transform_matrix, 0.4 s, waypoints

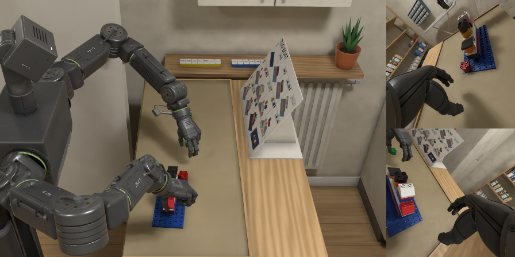R 450 -108 163, 0 0 -100, 92 39 0, 50, tips 12 7 104, 20 70 105, 5 70 105, -9 34 55, -18 33 50. L 474 229 67, 0 1 -100, -55 84 1, 50, tips 13 -8 105, 20 -70 106, 5 -70 106, -8 -34 56, -18 -33 50. Base. Camera 471 -1004 1172, 1 77 -64, 100 -1 1
right matrix: -0.394 0.919 -0.002 0.450 0.919 0.394 0.003 -0.108 0.003 -0.001 -1.000 0.163; gripper: 0.050; thumb: 0.012 0.007 0.104; index: 0.020 0.070 0.105; middle: 0.005 0.070 0.105; ring: -0.009 0.034 0.055; little: -0.018 0.033 0.050
left matrix: -0.835 -0.550 0.000 0.474 -0.550 0.835 0.006 0.229 -0.003 0.005 -1.000 0.067; gripper: 0.050; thumb: 0.013 -0.008 0.105; index: 0.020 -0.070 0.106; middle: 0.005 -0.070 0.106; ring: -0.008 -0.034 0.056; little: -0.018 -0.033 0.050
base: 0.000 0.000 0.000

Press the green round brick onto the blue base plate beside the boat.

right matrix: -0.394 0.919 -0.002 0.450 0.919 0.394 0.002 -0.108 0.002 -0.001 -1.000 0.163; index: 0.020 0.070 0.106; ring: -0.009 0.034 0.054
left matrix: -0.981 -0.194 -0.003 0.485 -0.194 0.981 -0.002 0.308 0.003 -0.001 -1.000 0.064; index: 0.020 -0.071 0.106
